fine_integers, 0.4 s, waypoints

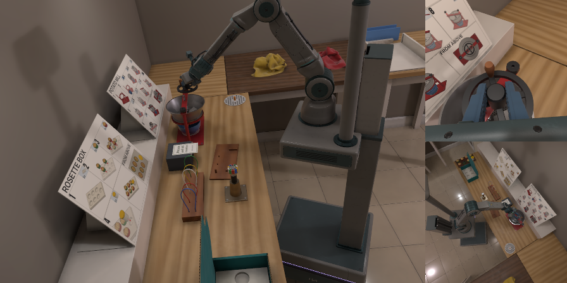R 679 35 275, 70 -37 -61, -47 -88 1, 24. Base. Camera -164 1330 995, 41 -71 -58, -90 -42 -13
67858,3530,27467,25608,-6289,12616,2439,0,0,0

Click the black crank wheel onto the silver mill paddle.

69307,5886,26745,25844,-5788,12787,0,-7,0,0
